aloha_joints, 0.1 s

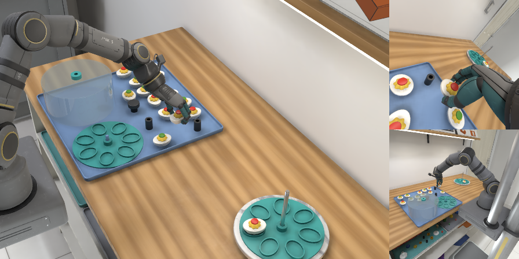R joints -46 43 -34 92 -22 41 110, 566 73 81, 19 7 -98, 36 -93 0, 33, tips 13 16 105, 20 62 105, 5 61 105. Torso joints 588. Base. Camera 30 -991 1021, 37 67 -64, 88 -48 0
[-0.797, 0.751, -0.596, 1.607, -0.391, 0.724, 1.921, 0.41, 0.013, 0.016, 0.105, 0.020, 0.062, 0.105, 0.005, 0.061, 0.105, 0.588, 0.000, 0.000, 0.000]

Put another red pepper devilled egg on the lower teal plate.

[-0.703, 0.629, -0.630, 1.733, -0.439, 0.595, 1.772, 0.36, 0.013, 0.018, 0.104, 0.020, 0.061, 0.105, 0.005, 0.059, 0.105, 0.588, 0.000, 0.000, 0.000]
